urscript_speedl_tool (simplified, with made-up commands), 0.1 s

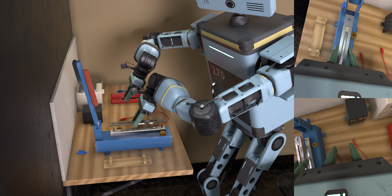R -105 652 1360, -48 87 -6, -13 0 99, 39. L -58 688 1184, -50 87 -6, -12 0 99, 27. Base. Camera 811, 0 44 90, 100 1 0

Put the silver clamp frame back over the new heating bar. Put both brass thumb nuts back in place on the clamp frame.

right: speedl(in_tool([0.000, 0.000, 0.000, 0.00, 0.00, 0.00]), a=5)
right: rq_move(165)
left: speedl(in_tool([-0.025, 0.008, 0.038, 0.00, 0.00, 0.00]), a=5)
left: rq_move(255)
set_base([0.000, 0.000, 0.00])
